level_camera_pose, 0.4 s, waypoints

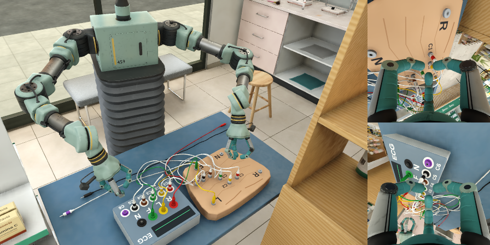R -185 796 632, 42 90 -12, -27 25 93, 20, tips 0 -18 132, 16 9 132, -16 9 133. L 251 814 828, 5 89 -46, 91 -23 -35, 20, tips 0 18 132, 15 -9 133, -16 -9 133. Base. Camera 929, 2 61 79, 100 -4 0
R454699408542590488473525593020t500500500i500500500m500500500 L563704457505589454591477465020t500500500i500500500m500500500 B500500500

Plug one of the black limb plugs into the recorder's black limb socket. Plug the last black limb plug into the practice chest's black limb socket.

R440700418513598487437518576020t500499500m500500499 L564703487506599486579487441020t500500499
